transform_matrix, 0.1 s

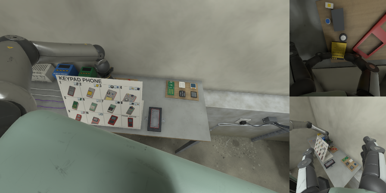R 400 -291 553, 42 90 -15, 91 -42 2, 126, tips 0 -75 145, 23 74 147, 0 74 147, -23 74 147. L 498 399 9, -1 4 -100, 3 -100 -4, 28, tips 0 24 130, 23 -103 129, 0 -21 131, -23 -103 129. Base. Head 19 60. Camera 117 21 752, 47 16 -87, 32 -95 0
right matrix: 0.049 0.908 0.416 0.400 0.144 -0.418 0.897 -0.291 0.988 0.016 -0.151 0.553; gripper: 0.126; thumb: 0.000 -0.075 0.145; index: 0.023 0.074 0.147; middle: 0.000 0.074 0.147; ring: -0.023 0.074 0.147
left matrix: 1.000 0.029 -0.005 0.498 0.029 -0.999 0.045 0.399 -0.004 -0.045 -0.999 0.009; gripper: 0.028; thumb: 0.000 0.024 0.130; index: 0.023 -0.103 0.129; middle: 0.000 -0.021 0.131; ring: -0.023 -0.103 0.129
base: 0.000 0.000 0.000
head: 0.330 1.046

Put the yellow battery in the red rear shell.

right matrix: 0.048 0.908 0.416 0.400 0.144 -0.418 0.897 -0.291 0.988 0.017 -0.151 0.553
left matrix: 1.000 0.029 -0.005 0.498 0.029 -0.999 0.044 0.399 -0.004 -0.045 -0.999 0.009; gripper: 0.027; thumb: 0.000 0.025 0.129; index: 0.023 -0.100 0.131; middle: 0.000 -0.019 0.130; ring: -0.023 -0.100 0.131
